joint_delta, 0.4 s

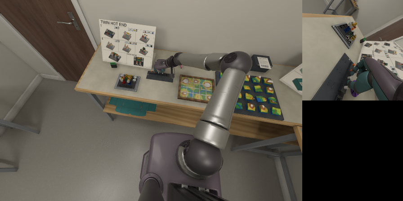R joints 18 74 44 74 1 25 -103, 659 196 37, 31 5 -95, 1 100 6, 7, tips 15 31 124, 16 62 125, 6 44 74, -10 40 66, -21 39 60. Torso joints 774. Base. Camera 7 163 791, 46 7 -88, 14 -99 0

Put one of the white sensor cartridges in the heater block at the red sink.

R500501500500500499500493t500506500i500496500m500500500r500500500l500500500 B500500500
